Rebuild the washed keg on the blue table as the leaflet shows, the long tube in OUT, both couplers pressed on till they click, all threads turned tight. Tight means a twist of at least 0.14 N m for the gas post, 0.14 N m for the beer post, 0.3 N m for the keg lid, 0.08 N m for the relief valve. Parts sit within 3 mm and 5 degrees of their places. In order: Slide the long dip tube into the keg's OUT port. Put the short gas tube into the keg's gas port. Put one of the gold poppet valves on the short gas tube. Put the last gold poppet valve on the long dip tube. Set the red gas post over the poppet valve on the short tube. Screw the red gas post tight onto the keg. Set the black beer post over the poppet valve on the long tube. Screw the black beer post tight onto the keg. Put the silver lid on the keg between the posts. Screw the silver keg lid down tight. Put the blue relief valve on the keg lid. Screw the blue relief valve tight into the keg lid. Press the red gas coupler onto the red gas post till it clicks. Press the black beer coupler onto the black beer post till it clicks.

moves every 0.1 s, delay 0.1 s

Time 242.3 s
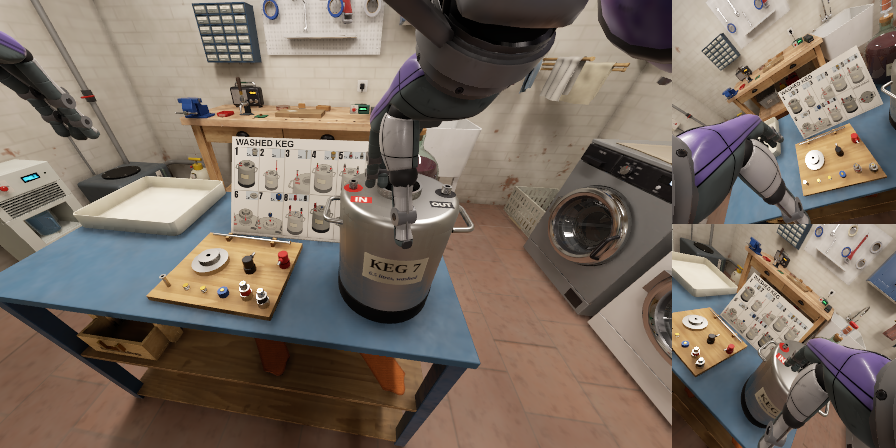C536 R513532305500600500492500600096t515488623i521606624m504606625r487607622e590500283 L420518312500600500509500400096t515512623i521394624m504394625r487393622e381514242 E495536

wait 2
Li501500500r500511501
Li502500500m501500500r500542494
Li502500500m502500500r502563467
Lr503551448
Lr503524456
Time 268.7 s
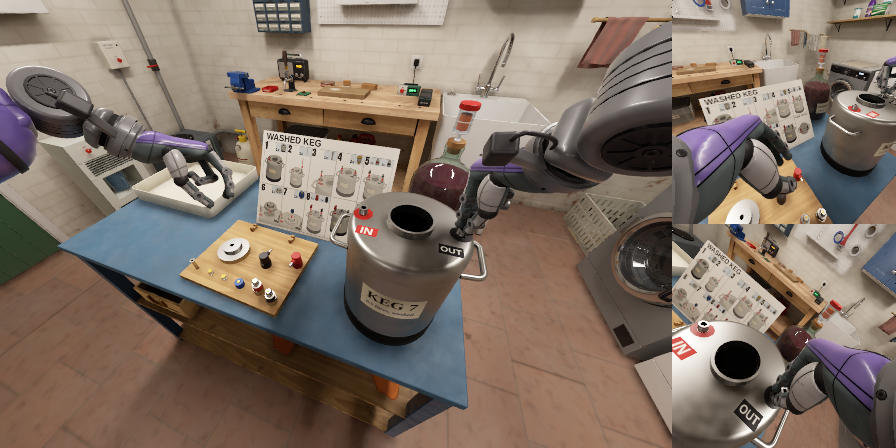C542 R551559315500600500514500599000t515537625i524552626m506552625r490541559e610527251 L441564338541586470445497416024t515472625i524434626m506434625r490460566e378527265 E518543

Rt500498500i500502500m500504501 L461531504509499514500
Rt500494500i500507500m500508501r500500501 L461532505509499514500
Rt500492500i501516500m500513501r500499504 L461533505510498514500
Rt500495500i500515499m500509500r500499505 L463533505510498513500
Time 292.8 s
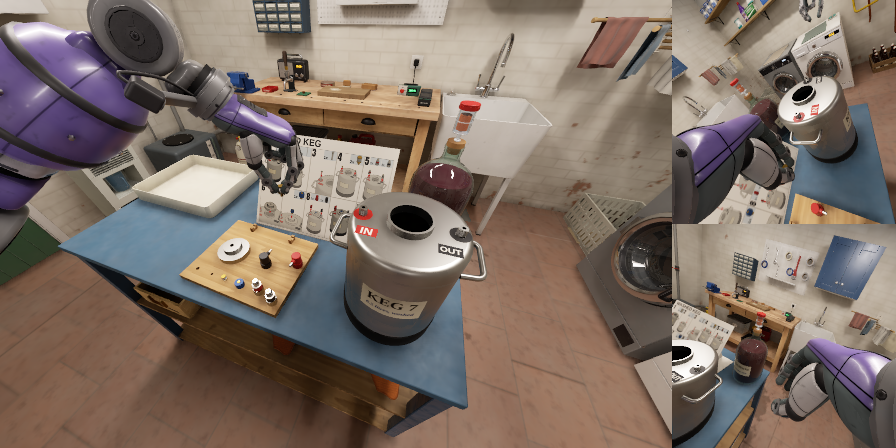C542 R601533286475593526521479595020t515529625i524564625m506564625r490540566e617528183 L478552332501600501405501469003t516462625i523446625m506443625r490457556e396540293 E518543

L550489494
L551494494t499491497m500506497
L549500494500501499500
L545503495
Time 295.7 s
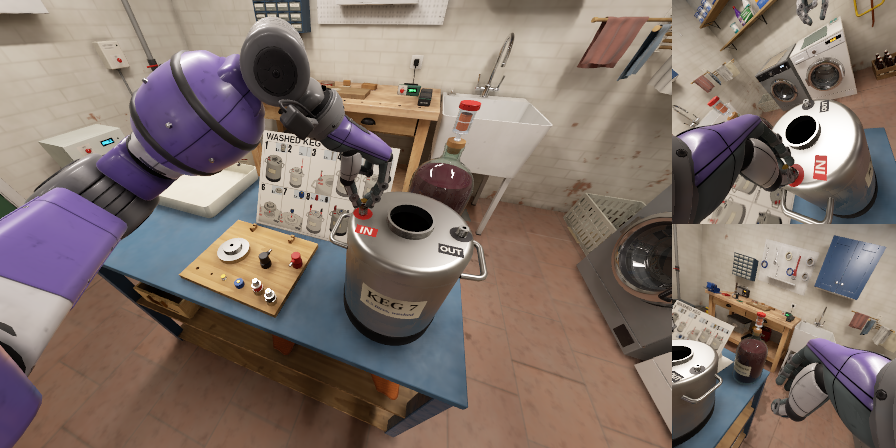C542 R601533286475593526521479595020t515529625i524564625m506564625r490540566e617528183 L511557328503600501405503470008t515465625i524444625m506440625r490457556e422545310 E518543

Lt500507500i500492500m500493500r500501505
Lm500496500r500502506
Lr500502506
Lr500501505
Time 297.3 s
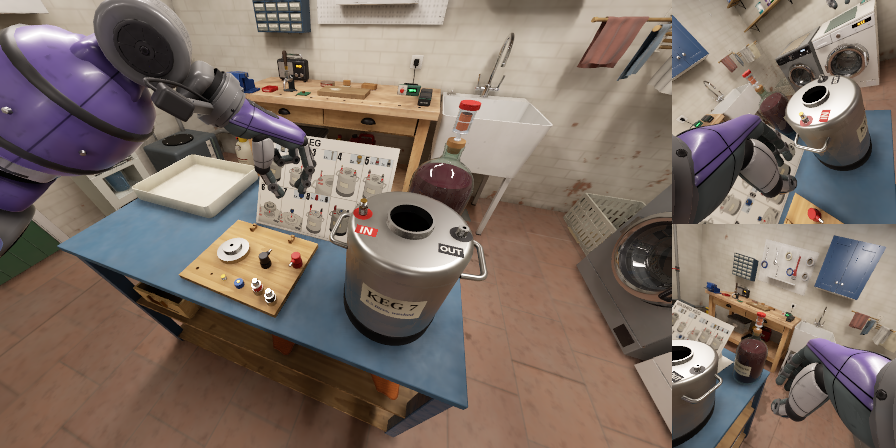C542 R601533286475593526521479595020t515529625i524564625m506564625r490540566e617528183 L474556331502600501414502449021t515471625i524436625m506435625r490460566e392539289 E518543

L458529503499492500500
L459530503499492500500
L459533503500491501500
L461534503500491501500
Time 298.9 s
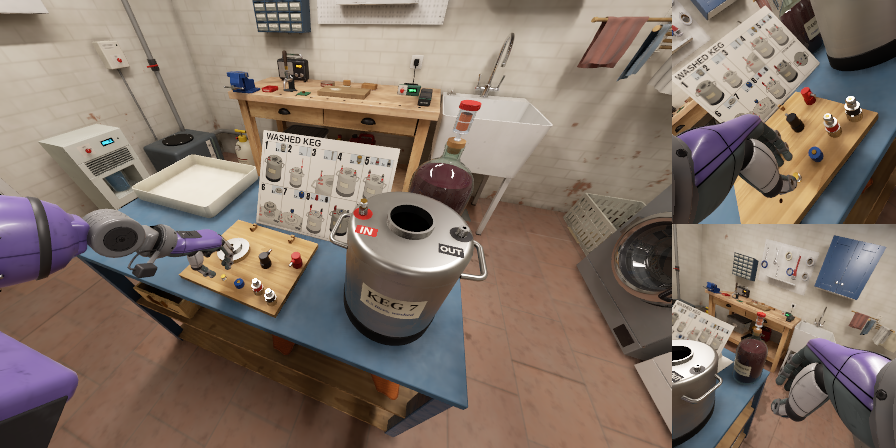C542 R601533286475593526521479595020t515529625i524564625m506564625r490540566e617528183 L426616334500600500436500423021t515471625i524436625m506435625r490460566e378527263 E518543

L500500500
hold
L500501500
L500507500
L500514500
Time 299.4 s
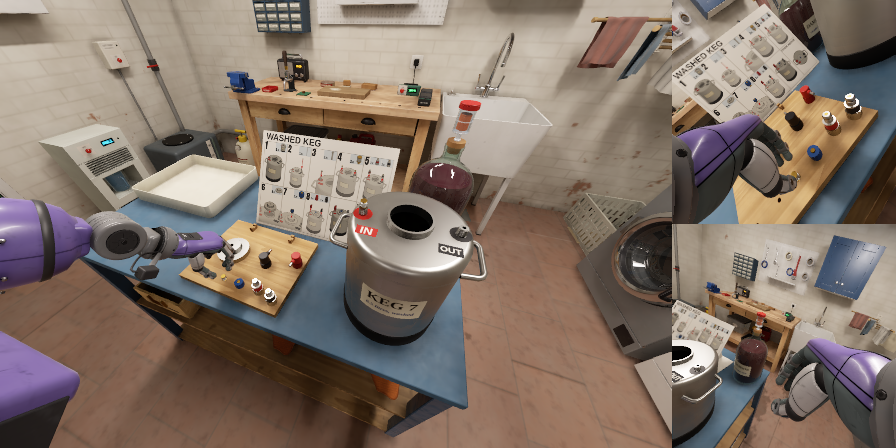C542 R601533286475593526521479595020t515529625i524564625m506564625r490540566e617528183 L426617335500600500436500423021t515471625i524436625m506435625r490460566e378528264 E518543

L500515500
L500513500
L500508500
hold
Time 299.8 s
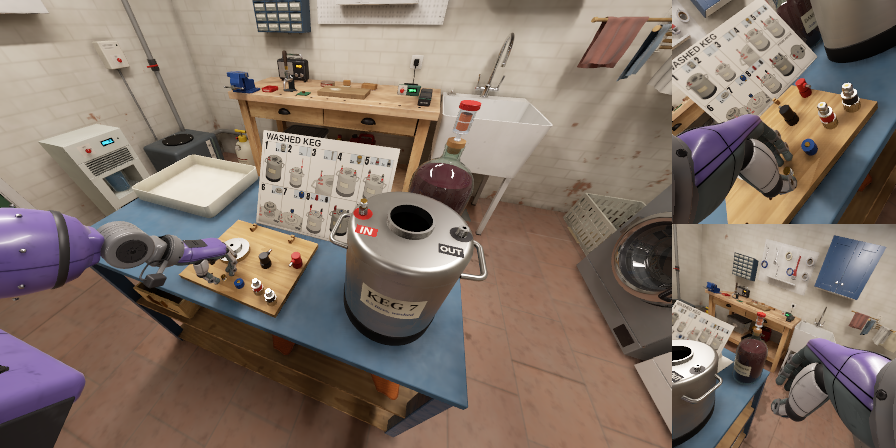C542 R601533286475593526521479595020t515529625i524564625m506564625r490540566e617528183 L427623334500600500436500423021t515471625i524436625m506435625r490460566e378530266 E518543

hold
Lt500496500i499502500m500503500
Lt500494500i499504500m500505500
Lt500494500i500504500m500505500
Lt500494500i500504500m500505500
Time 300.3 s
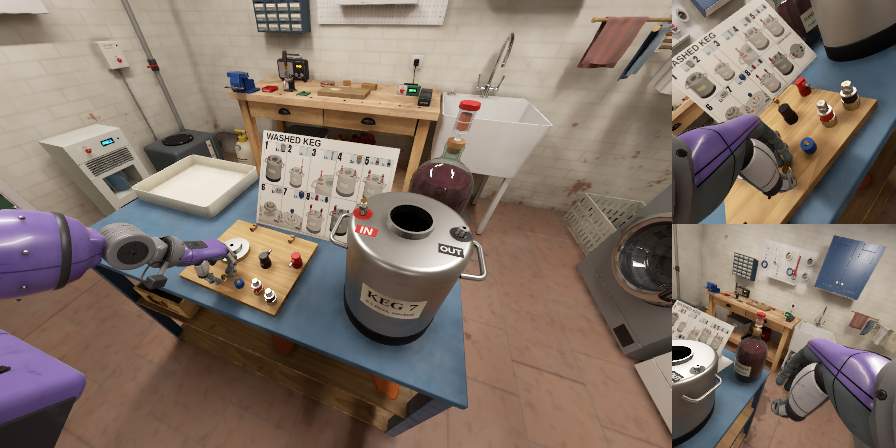C542 R601533286475593526521479595020t515529625i524564625m506564625r490540566e617528183 L426623334500600500436500423014t515467625i523438625m506439625r490460566e378531266 E518543

Lt500494500i500504500m500505500
Lt500494500i500505500m500505500
Lt499499499i500505500m500501499
Li500505500m500500499
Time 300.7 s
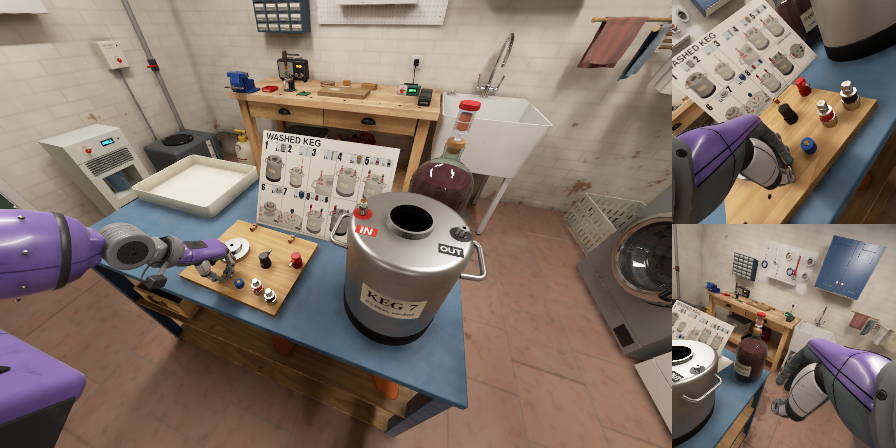C542 R601533286475593526521479595020t515529625i524564625m506564625r490540566e617528183 L426623334500600500436500423006t516463625i524443625m507442626r490460566e378531266 E518543

Li500505500
Lt500492498i500500499m500503499
Lt501488497i499501498m499506498r500500498
Lt502485496i499502498m499507497r500500497
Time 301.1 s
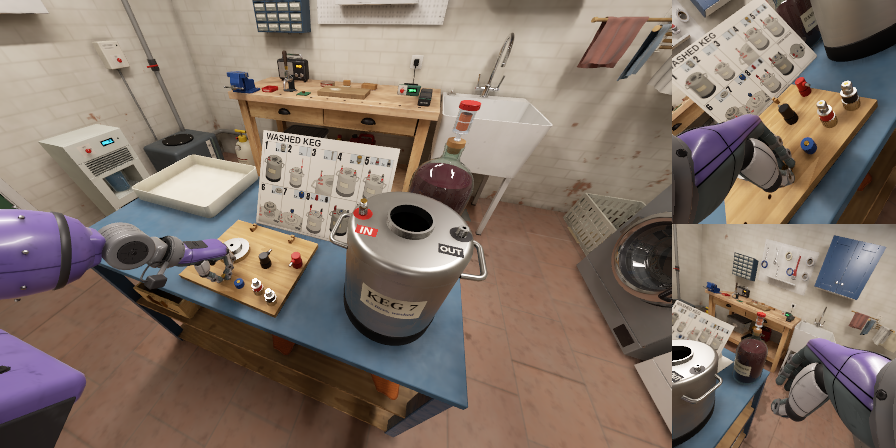C542 R601533286475593526521479595020t515529625i524564625m506564625r490540566e617528183 L426623334500600500436500423004t515463624i524446625m507442625r490460566e378531266 E518543

L500499500t501488496
L500496501t501489497i499504499m500507497r500500497
L500493501t500490497r500500497
L500489500
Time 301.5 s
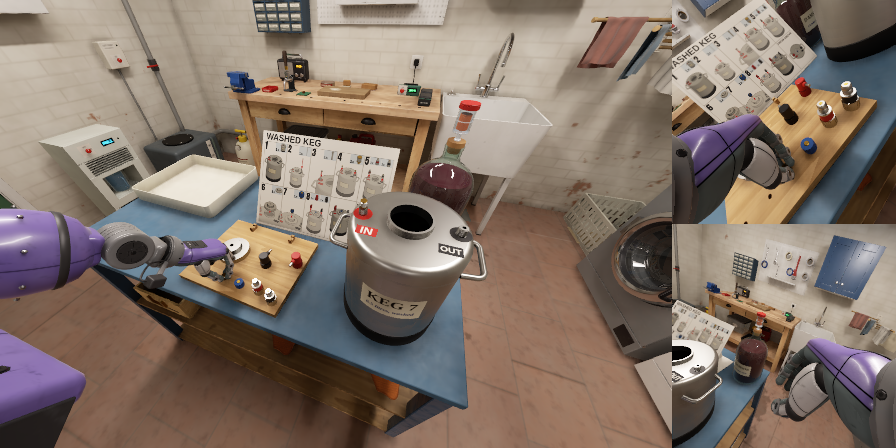C542 R601533286475593526521479595020t515529625i524564625m506564625r490540566e617528183 L426622334500600500436500423002t516461624i524446625m506442626r490460563e378530266 E518543

L500487500t499490497r500500497
L500486500
L500487500r500499497
L500492500
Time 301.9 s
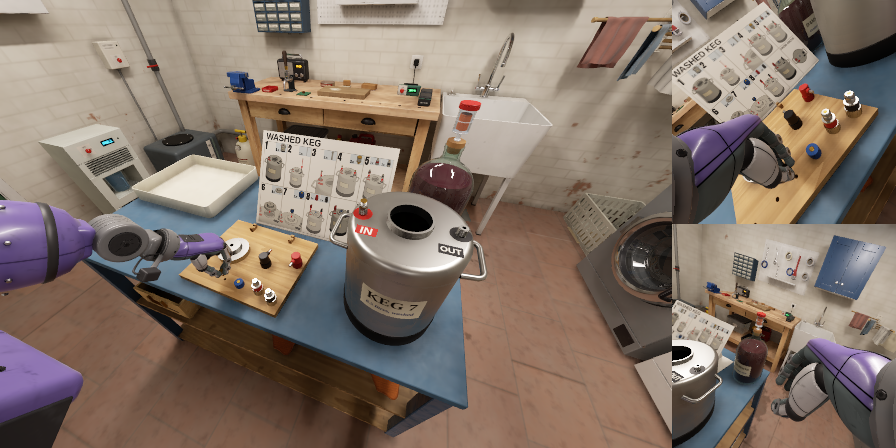C542 R601533286475593526521479595020t515529625i524564625m506564625r490540566e617528183 L426616335500600500436500423002t516461625i524446625m506442626r490460559e378527263 E518543

hold
Lr500499499
hold
L500498500
L500488500r499499499
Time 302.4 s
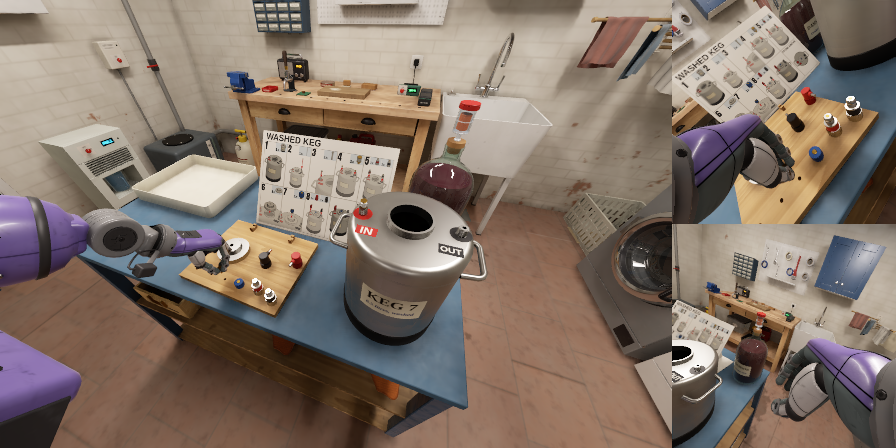C542 R601533286475593526521479595020t515529625i524564625m506564625r490540566e617528183 L426615335500600500436500423002t516461625i524446625m506442626r490458557e378527263 E518543

L501475500
L504462499500502500500
L508453499500505500500e498488487
L516451499500508500500e498494490
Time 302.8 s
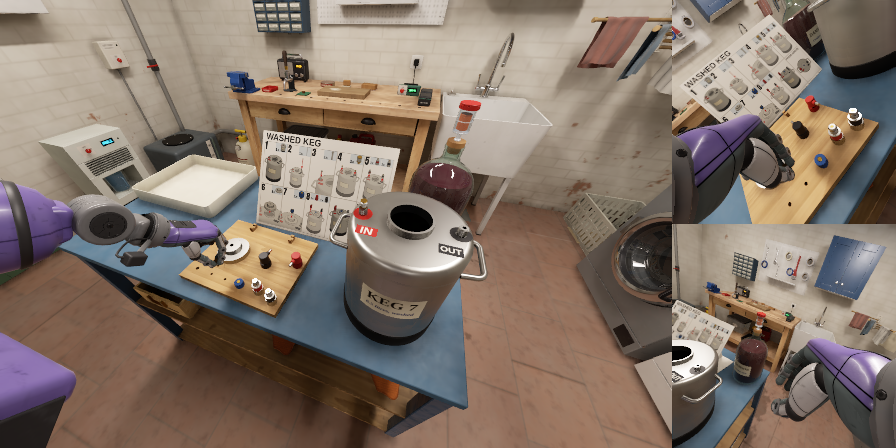C542 R601533286475593526521479595020t515529625i524564625m506564625r490540566e617528183 L427602334500600501435500424002t516461625i524446625m506442626r489457556e377521259 E518543

L526455498500510500500
L533459498499512500500
L538462498499512500500
L540464498500512499500
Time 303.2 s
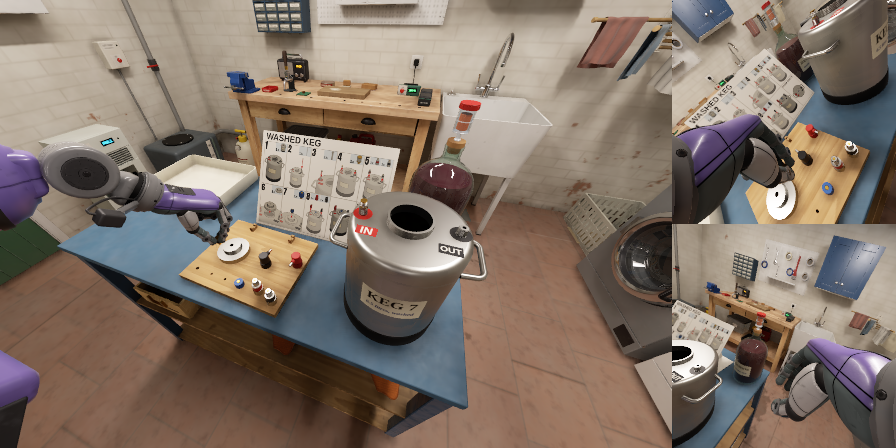C542 R601533286475593526521479595020t515529625i524564625m506564625r490540566e617528184 L439583334500600500424500435002t516461625i524446625m506442626r489457556e377523261 E518543

L541463498500512499500t498490497
L541464497500512499500
L541466497500512500500
L542468496500512500500e525524544
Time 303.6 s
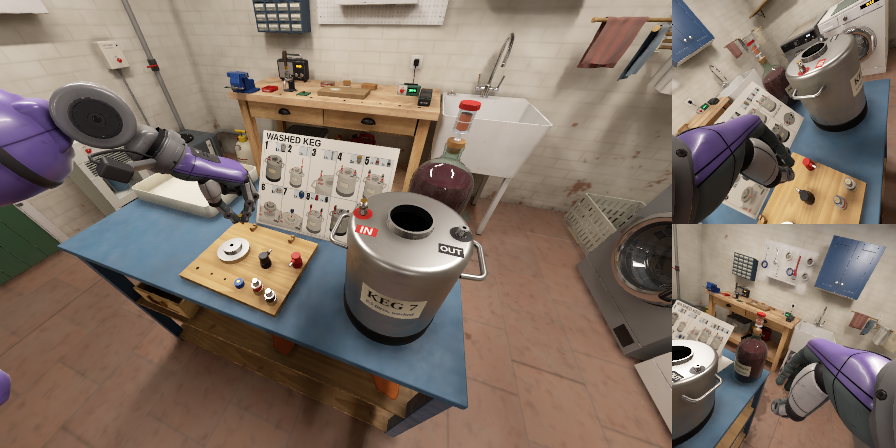C542 R601533286475593526521479595020t515529625i524564625m506564625r490540566e617528184 L455568333501600501414501448002t516461625i524446625m506442626r489457556e380531271 E518543

L545470496500512500500e531519546
L547474494500512499500e536513545
L549478493500512499500e540509543
L550481492500512500500e542505540
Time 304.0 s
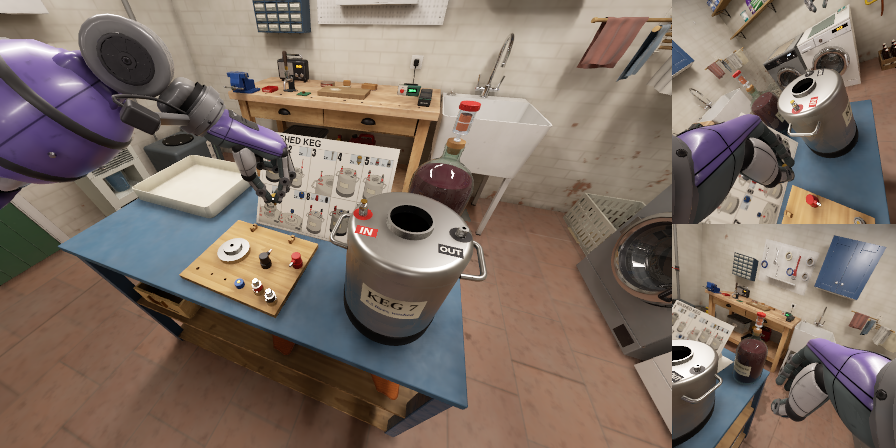C542 R601533286475593526521479595020t515529625i524564625m506564625r490540566e617528183 L474556331501600501406501465002t515461625i524446625m506442626r489457556e393540290 E518543

L551484491500512500500
L552489490500512499500
L553493489500512499500
L553496489500512499500
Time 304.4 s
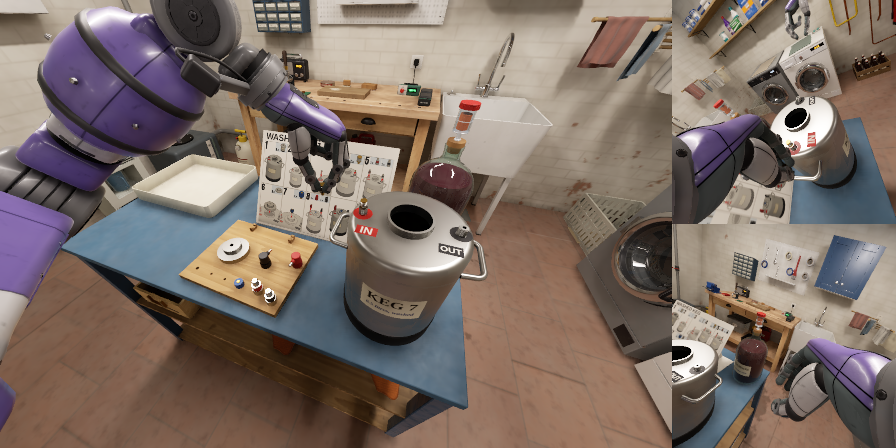C542 R601533286475593526521479595020t515529625i524564625m506564625r490540566e617528184 L496548327501600500402501483002t515461625i524446625m506442626r489457556e413540306 E518543

L554498488500512499500
L553500488500512499500
L552500488500512499500
L553500488501512499500e548493508
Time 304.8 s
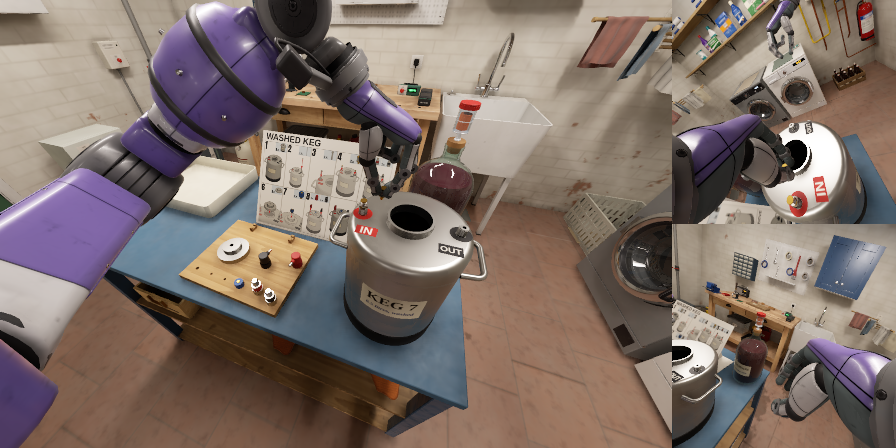C542 R601533286475593526521479595020t515529625i524564625m506564625r490540566e617528184 L523547321502600499400502503002t515461625i524446625m506442626r489457556e440540316 E518543

L552501488501511499500
L547502489500510499500
L542505490500510499500
L527510494500506499500
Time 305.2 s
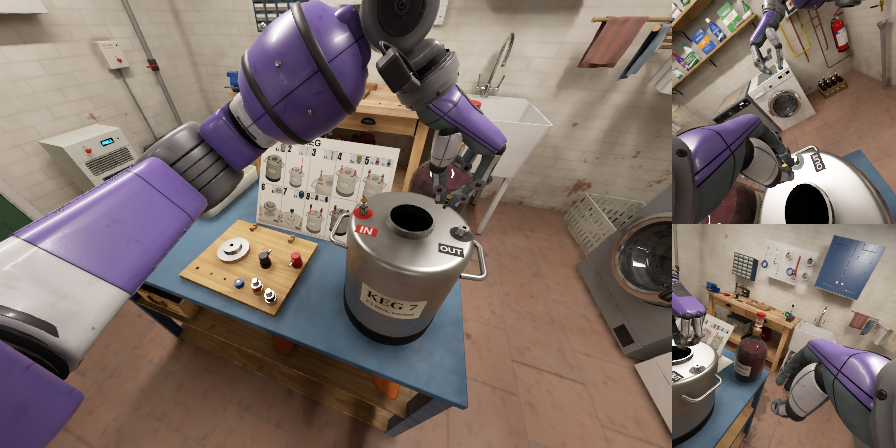C542 R601533286475593526521479595020t515529625i524564625m506564625r490540566e617528184 L544548316502600499402502520002t515461625i524446625m506442626r489457556e459538317 E518543

L513514498
L503510500500500500500
hold
hold
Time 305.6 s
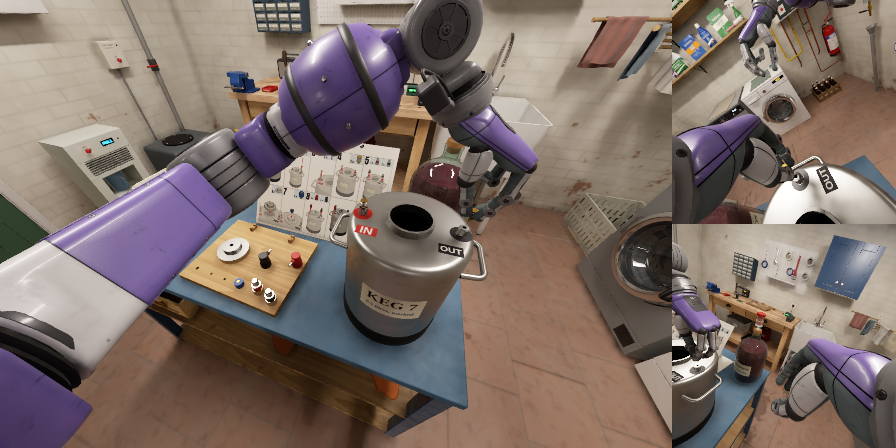C542 R601533286475593526521479595020t515529625i524564625m506564625r490540566e617528183 L550552315502600499403502524002t515461625i524446625m506442626r489457556e462539316 E518543

L500500500
hold
L499503501500500499500
L498505502
L499506502
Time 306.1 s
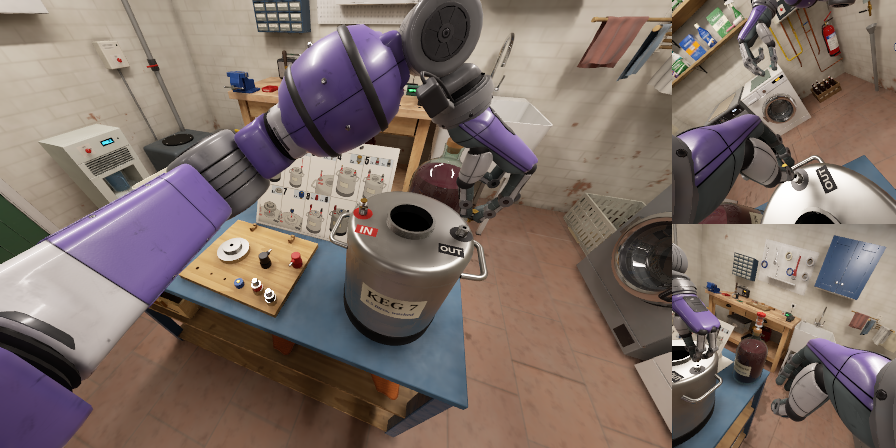C542 R601533286475593526521479595020t515529625i524564625m506564625r490540566e617528183 L550553315503600499403503524002t515461625i524446625m506442626r489457556e461541316 E518543

L500505500
L500505500
L500505500
L500505500
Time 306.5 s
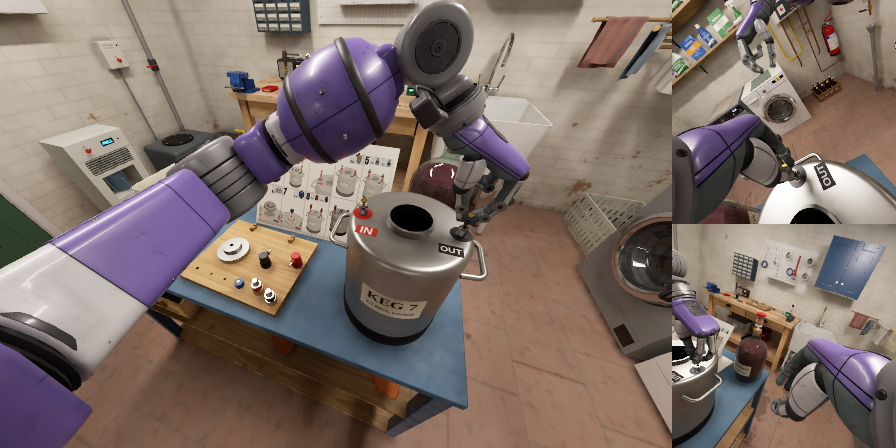C542 R601533286475593526521479595020t515529625i524564625m506564625r490540566e617528183 L550555316503600499403503524002t515461625i524446625m506442626r489457556e460542316 E518543

L500504500
hold
hold
L500503501
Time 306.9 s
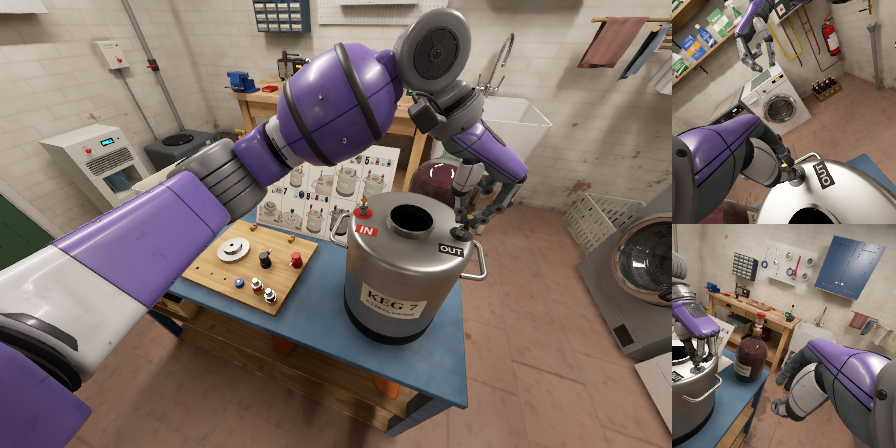C542 R601533286475593526521479595020t515529625i524564625m506564625r490540566e618528184 L550556316503600500403503524002t515461625i524446625m506442625r489457556e460542316 E518543

L500502501
L499501501
hold
L499502499
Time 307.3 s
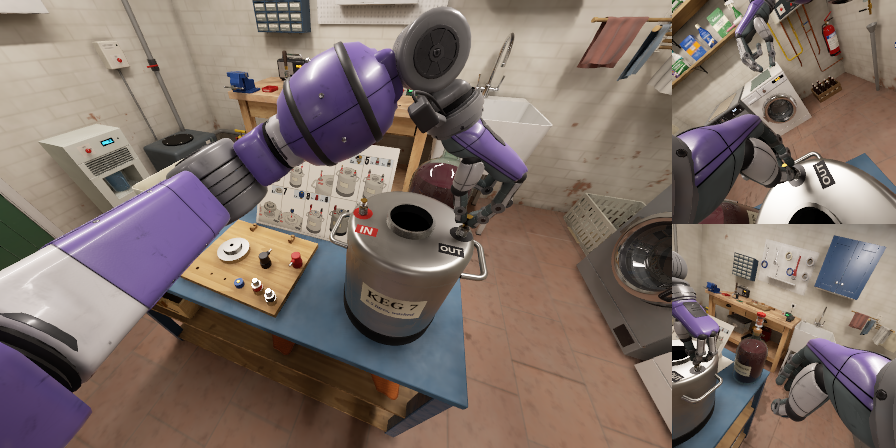C542 R601533286475593526521479595020t515529625i524564625m506564625r490540566e617528184 L549556316503600499403503524002t515461625i524446625m506442625r489457556e460542316 E518543

L499502498
hold
L501502499
L502502500
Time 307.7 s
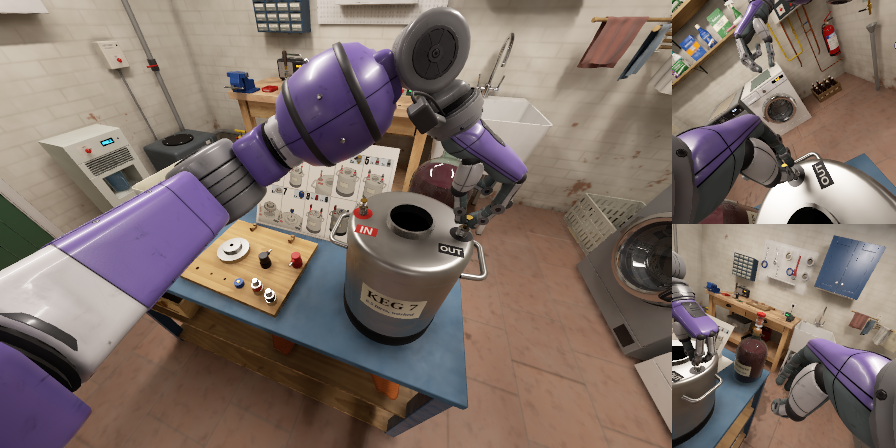C542 R601533286475593526521479595020t515529625i524564625m506564625r490540566e617528184 L549556315503600500403503524002t515461625i524446625m506442625r489457556e460542316 E518543

L502501501
L501501502
L500502502
hold
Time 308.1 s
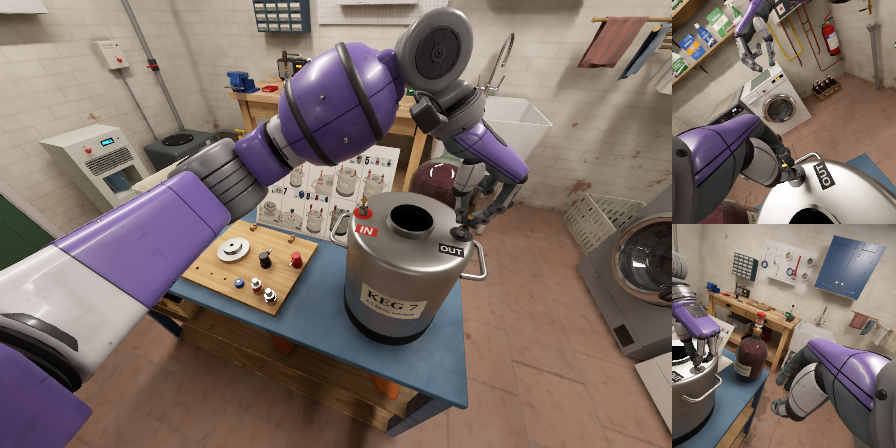C542 R601533286475593526521479595020t515529625i524564625m506564625r490540566e617528184 L550556316503600499403503524002t515461625i524446625m506442626r489457556e461542316 E518543

L499500501
L499500500
hold
L500501499
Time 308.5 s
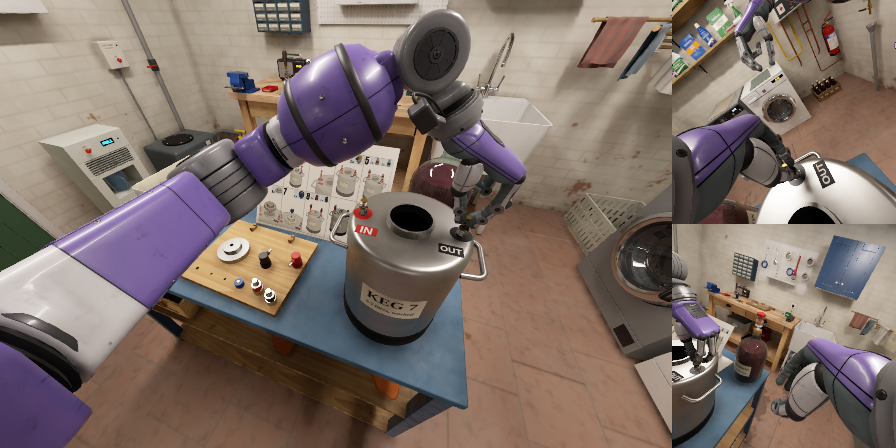C542 R601533286475593526521479595020t515529625i524564625m506564625r490540566e617528184 L549556316503600499403503524002t515461625i524446625m506442626r489457556e460543316 E518543

L500502499
L500502500
hold
hold
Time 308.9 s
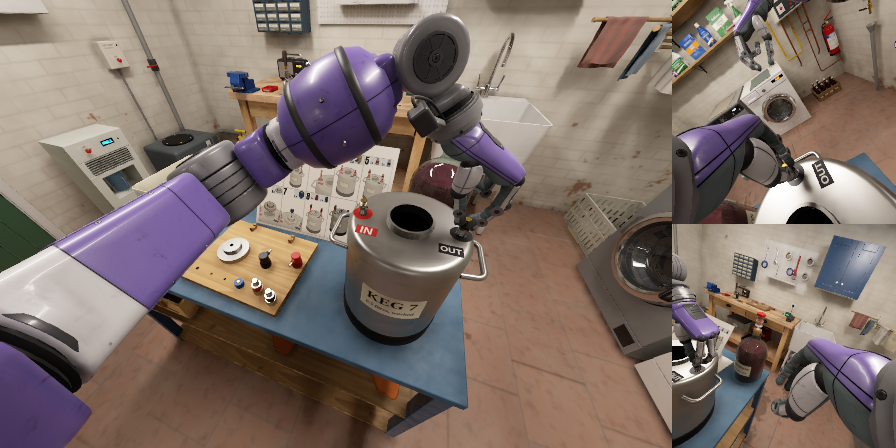C542 R601533286475593526521479595020t515529625i524564625m506564625r490540566e617528183 L549557315503600499403503524002t515461625i524446625m506442626r489457556e460543316 E518543

L500501500
Lt498493497i499502499m500505498
L500501500t499497499i500501499m500502499
Lt500501500i500499500m500499500
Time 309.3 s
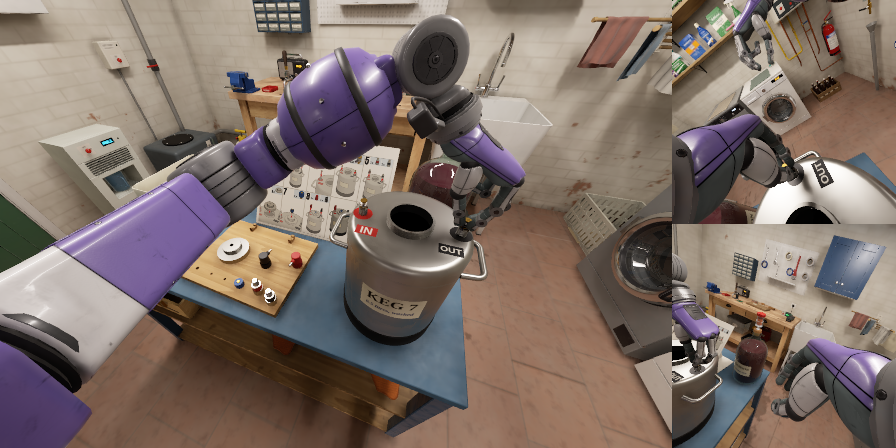C542 R601533286475593526521479595020t515529625i524564625m506564625r490540566e617528183 L549557315503600499403503524002t515461625i524446625m506442626r489457556e460543316 E518543

Lt500501500i500498500m500499500
Lt500502500i500498500m500498500
Lt500502500i500497500m500498500
Lt500507499i500494500m500495499r500501502
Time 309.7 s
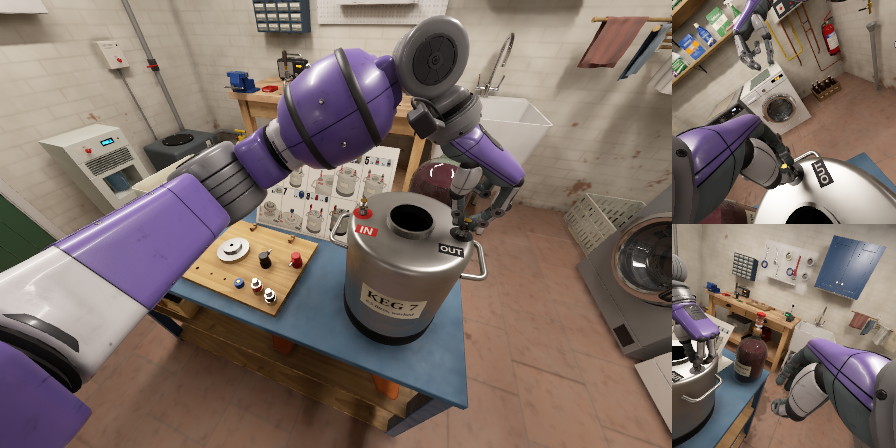C542 R601533286475593526521479595020t515529625i524564625m506564625r490540566e617528183 L549557315503600499403503524006t515463625i524444625m506440626r489457556e460543316 E518543

Lt500509499i500491500m500493499r500501505
Lt500507500i500494501m500496500
Lm500499500r501501506
L500498500t500503500i500497500m500499500r501501505
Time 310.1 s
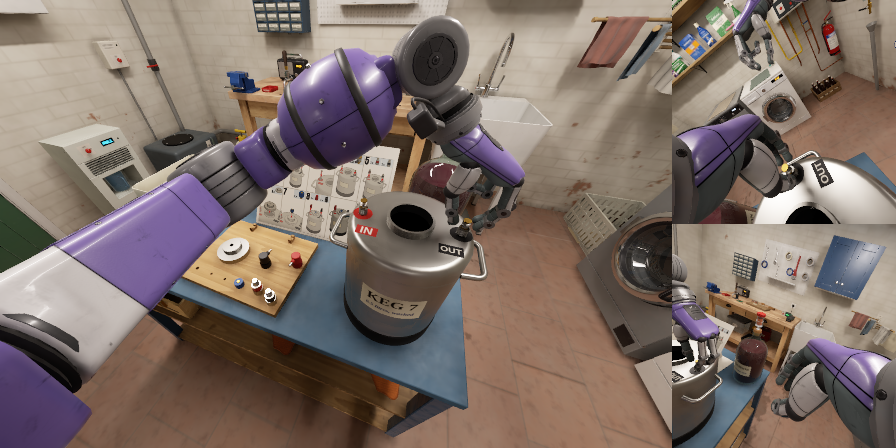C542 R601533286475593526521479595020t515529625i524564625m506564625r490540566e617528183 L549557315503600499403503524021t515471624i524436625m506433625r489458560e460543316 E518543

L498488501500499500500t500508500i500492500m500493500r501501505
L492479502500497500500i500491500
L476481505500493500500i500494500
L460488509500489500500e462495502
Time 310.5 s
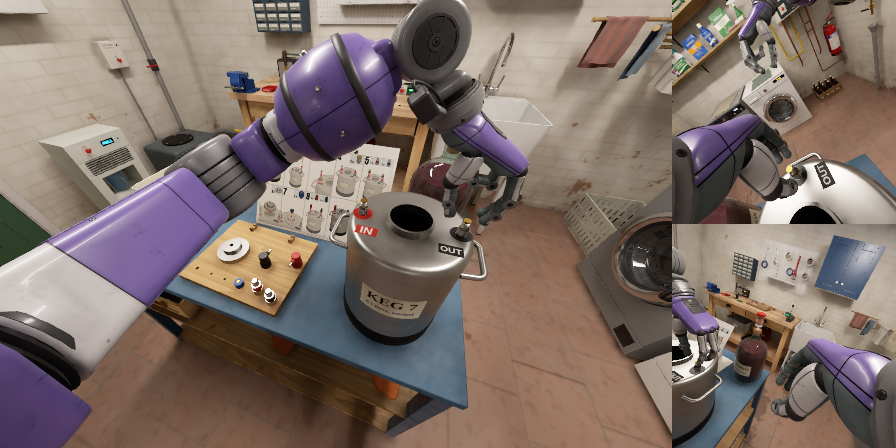C542 R601533286475593526521479595020t515529625i524564625m506564625r490540566e617528183 L548553316503600499402503522034t515478625i524429625m506428625r490460566e460541317 E518543

L451495511500488500500e453499499
L447498512500487501500e451501496
L448500511499487501500e451503492
L447500512499487501500e449502488
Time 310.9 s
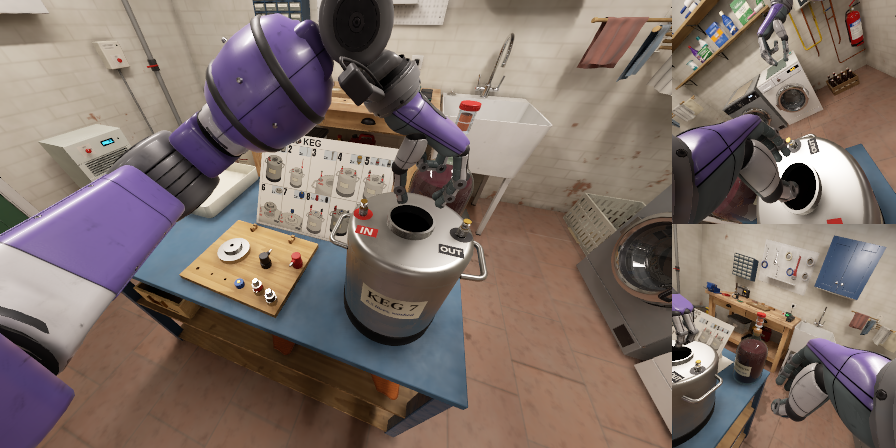C542 R601533286475593526521479595020t515529625i524564625m506564625r490540566e617528183 L526549321503600500400503502038t515480625i524427625m506427626r490460566e435541315 E518543

L447500512500488501500
L447502512500487501500
L447504511499487501500
L448508509499488501500
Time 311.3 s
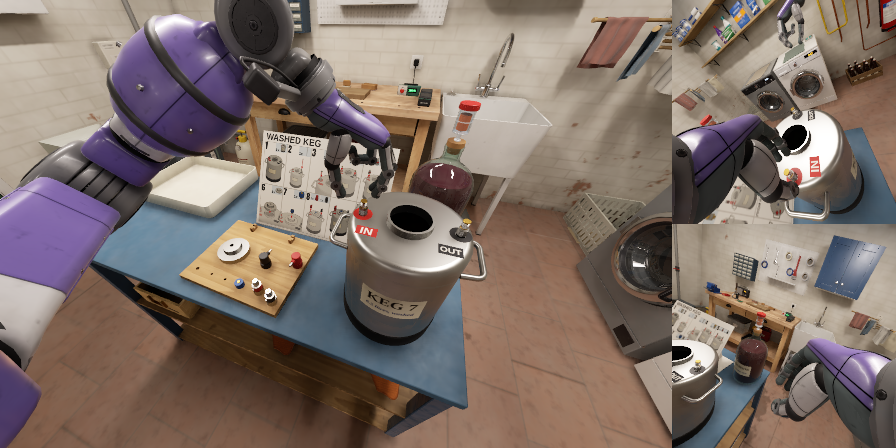C542 R601533286475593526521479595020t515529625i524564625m506564625r490540566e617528183 L505550325502600501401502484038t515480625i524427625m506427626r490460566e419541309 E518543

L450513508500488501500
L450517506500487501500
L453523503500487501500
L455529502500487501500
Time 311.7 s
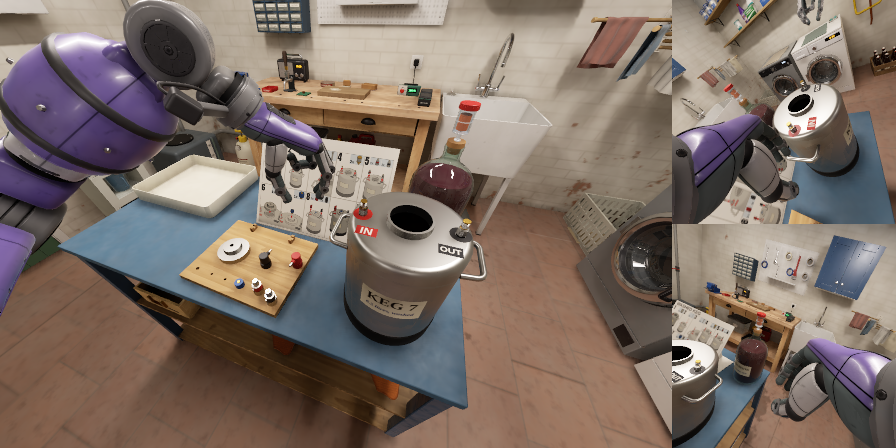C542 R601533286475593526521479595020t515529625i524564625m506564625r490540566e617528183 L483555329502600500406502466038t515480625i524427625m506427626r490460566e399542296 E518543

L460534499500488501500
L465539496499488500500
L468544494499487500500
L471545494500487501500
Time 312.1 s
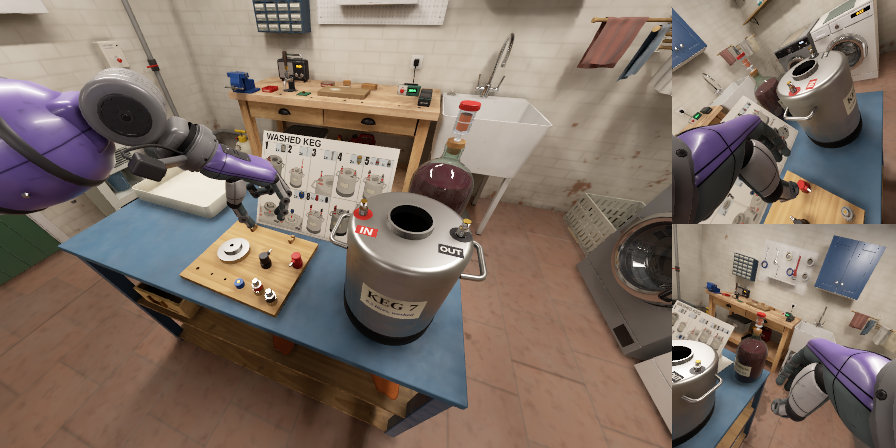C542 R601533286475593526521479595020t515529625i524564625m506564625r490540566e617528183 L465570328501600500414501449038t515480625i524427625m506427626r490460566e383535276 E518543

L476546495500488501500
L481548496500489500500
L486549497
L492546498500498500500
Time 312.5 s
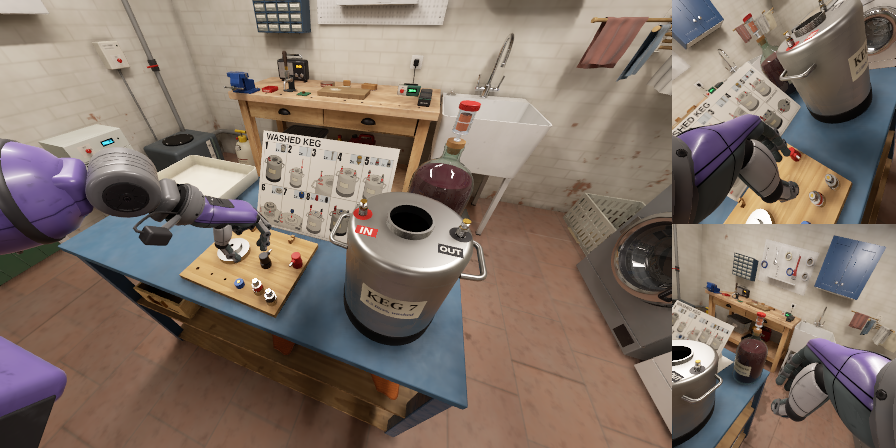C542 R601533286475593526521479595020t515529625i524564625m506564625r490540566e617528183 L454591326500600500425500433038t515480625i524427625m506427626r490460566e378526265 E518543

L496538500
L499528500
L500515500
hold
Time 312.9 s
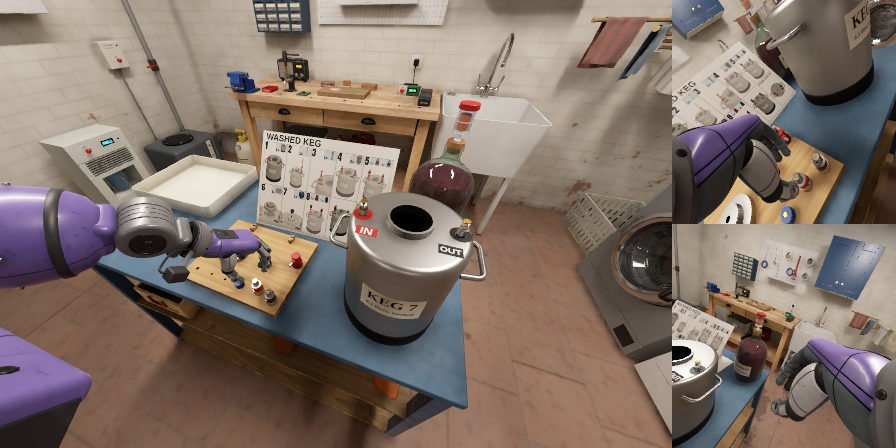C542 R601533286475593526521479595020t515529625i524564625m506564625r490540566e617528183 L452608325500600500427500432038t515480625i524427625m506427626r490460566e379531268 E518543

L500500500
hold
L500501500
L499508501
L498517501
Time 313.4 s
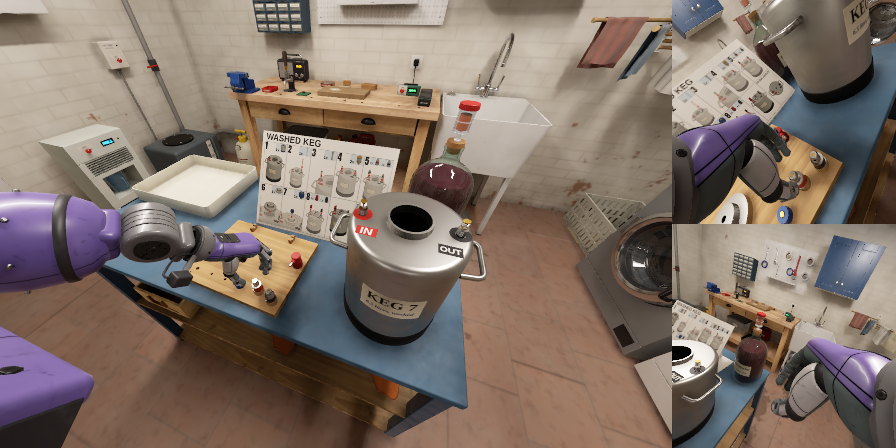C542 R601533286475593526521479595020t515529625i524564625m506564625r490540566e617528183 L452609325500600500427500432038t515480625i524427625m506427626r490460566e379531268 E518543

L499522500
L500522500
L500519500
L500517500
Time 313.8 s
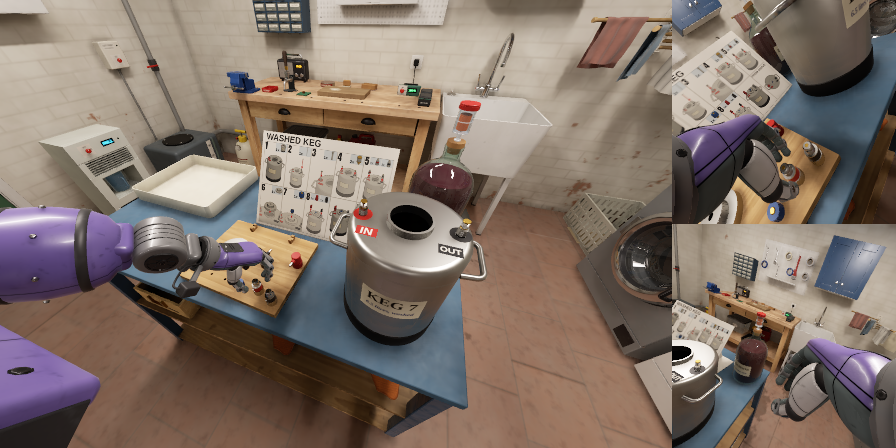C542 R601533286475593526521479595020t515529625i524564625m506564625r490540566e617528183 L451618326500600500426500432038t515480625i524427625m506427626r490460566e380537270 E518543

L500510500
L500503500
hold
Lt500496500i500502500m500503500
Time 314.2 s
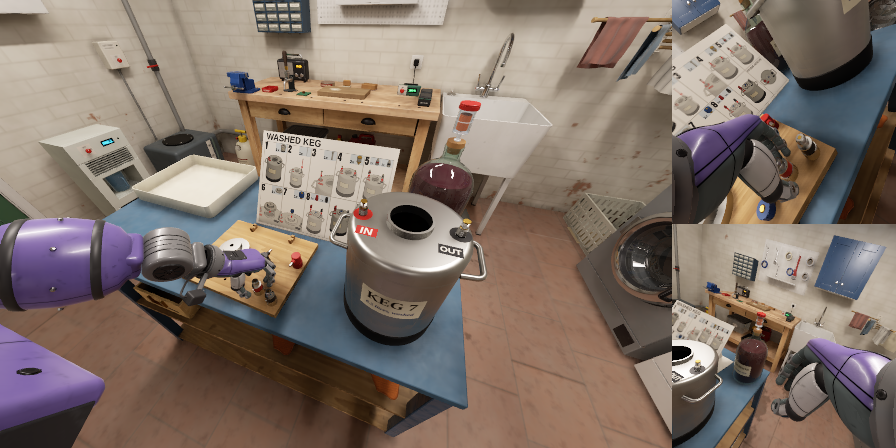C542 R601533286475593526521479595020t515529625i524564625m506564625r490540566e617528183 L451622326500600500427500432038t515480625i524427625m506427626r490460566e380538270 E518543

Lt500494500i500505500m500505500
Lt500494500m500505500
Lt500494500i500505500m500506500
Lt500495500i500505500m500505500
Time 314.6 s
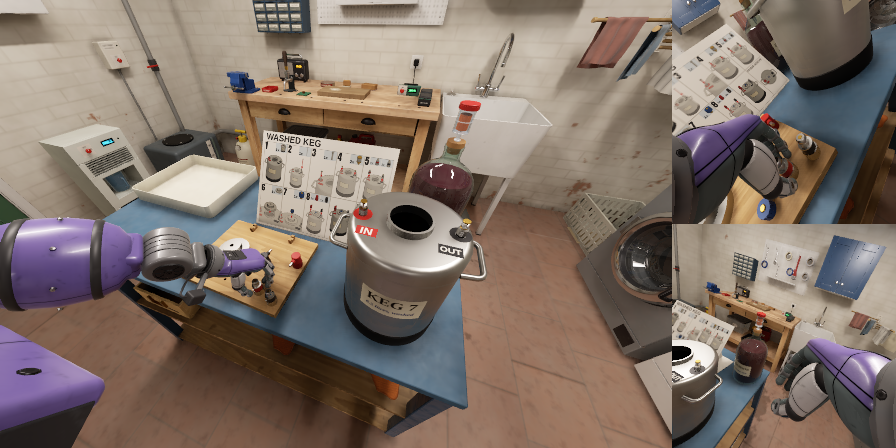C542 R601533286475593526521479595020t515529625i524564625m506564625r490540566e617528183 L451622326500600500427500432028t515474625i524431625m506432626r490460566e380538270 E518543

Lt500495500i500505500m500506500
Lt500495500i500505500m500506500
Lt500500499i500505500m500501500
Lt500498499i500501500m500502499
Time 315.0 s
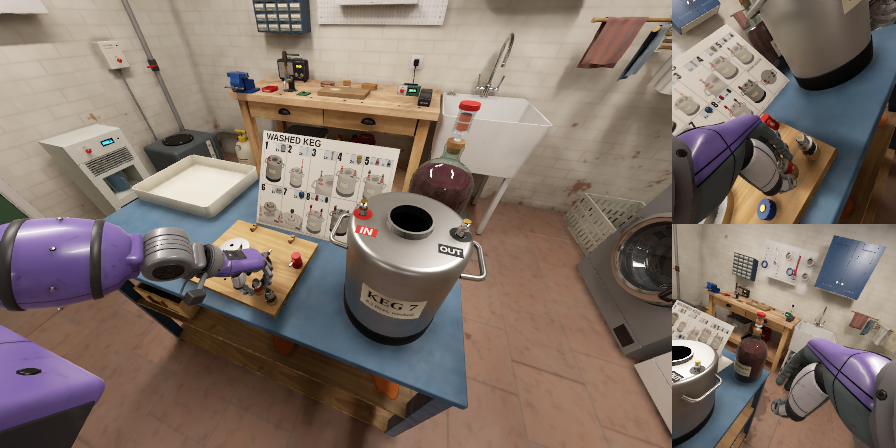C542 R601533286475593526521479595020t515529625i524564625m506564625r490540566e617528183 L451622326500600500427500432019t515470625i524437626m506437626r490460566e380538270 E518543

Lt501490497i499502499m500504498r500500499
Lt501483496i499504498m500507497r500500497
Lt501485496
Lt501487496i499506498r500500497
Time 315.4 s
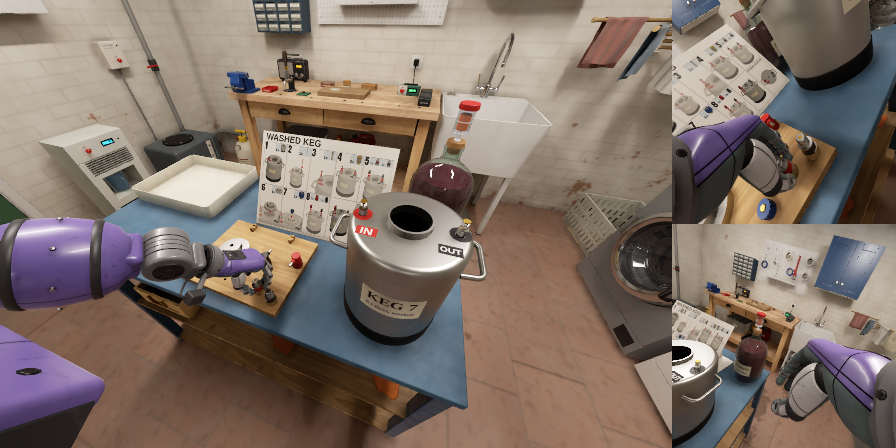C542 R601533286475593526521479595020t515529625i524564625m506564625r490540566e617528183 L451622326500600500427500432017t515469624i524437625m506437626r491460564e380538270 E518543

L500497500r500500497
L500493500
L500488500t501488497r500500497
L501486500
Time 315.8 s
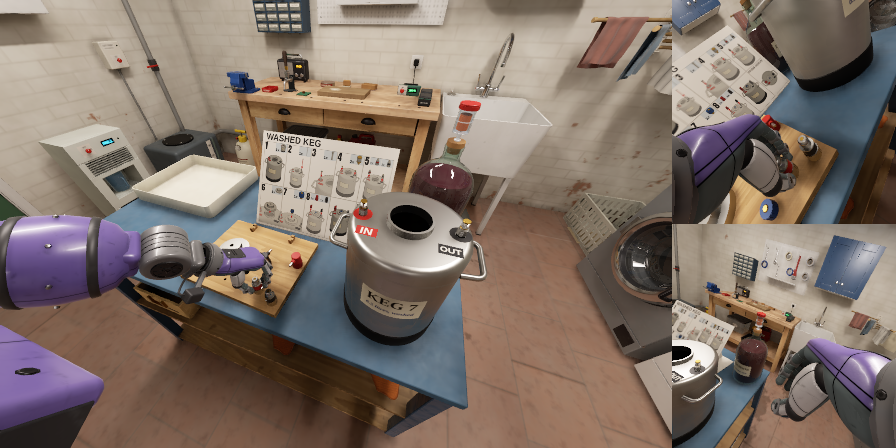C542 R601533286475593526521479595020t515529625i524564625m506564625r490540566e617528183 L451619326500600500427500432017t515469624i524437625m506437626r491460560e380536270 E518543

L500485500r499499497
L500487500
L500492500
Lr500499498
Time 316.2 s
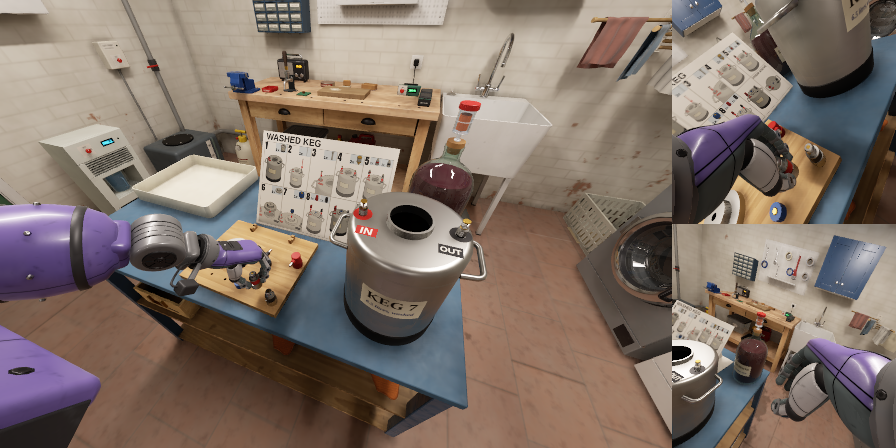C542 R601533286475593526521479595020t515529625i524564625m506564625r490540566e617528183 L451614326500600500427500432017t515469624i524437625m506437626r490459557e380533269 E518543

hold
hold
L500488500
L500476500
